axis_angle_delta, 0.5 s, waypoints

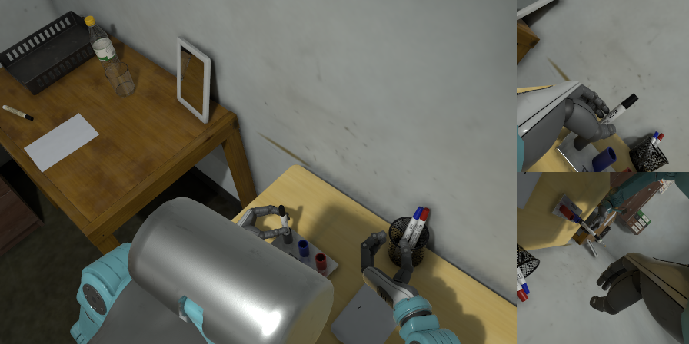R 461 -33 966, 96 28 -4, -29 96 -5, 25, tips 15 27 124, 21 66 125, 4 66 125. L 456 248 809, 53 -85 1, -85 -53 1, 24, tips 15 -27 124, 21 -65 125, 4 -66 126. Base. Camera 1 -228 1836, 42 47 -78, 60 -79 -16

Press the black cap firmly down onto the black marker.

right position: 0.0 -0.1 -0.1; rotation: 0.93 -0.37 0.00 0.3; gripper: 2.5; thumb: 0.0 0.0 0.1; index: 0.0 0.0 0.0; middle: 0.0 0.0 0.0
left position: -0.2 -1.4 4.0; gripper: 2.4; thumb: 0.0 0.1 0.0; index: 0.0 0.0 0.0; middle: 0.0 0.0 0.0
base: 0.0 0.1 0.0
